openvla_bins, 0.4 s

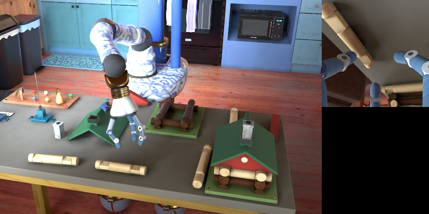R -98 110 1185, 20 97 17, 92 -24 31, 67, tips 0 -42 147, 36 21 146, -36 21 147. Base. Camera 710, 0 -90 -44

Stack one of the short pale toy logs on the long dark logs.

105 157 102 123 140 134 121 128 128 128 128 128 128 128 128 128 128 128 128
